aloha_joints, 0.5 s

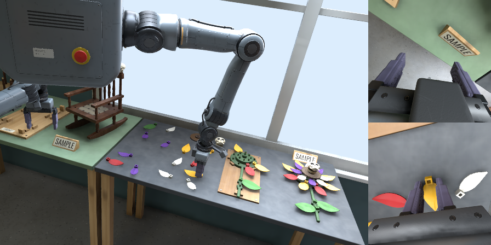R joints 26 94 -114 112 -3 -17 26, 47 -507 23, 1 0 -100, -89 45 0, 27. L joints -25 16 -24 132 14 -103 15, 250 170 123, 0 0 -100, 0 -100 0, 94. Torso joints 510. Base. Camera -874 -181 739, 87 -21 -45, -17 -98 13
[-0.428, 0.279, -0.427, 2.298, 0.249, -1.802, 0.260, 1.00, 0.460, 1.647, -1.983, 1.946, -0.045, -0.305, 0.447, 0.29, 0.510, 0.000, 0.000, 0.000]

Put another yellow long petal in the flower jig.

[-0.428, 0.279, -0.427, 2.298, 0.249, -1.802, 0.260, 1.00, 0.455, 1.629, -1.985, 1.928, -0.037, -0.303, 0.442, 0.11, 0.510, 0.000, 0.000, 0.000]
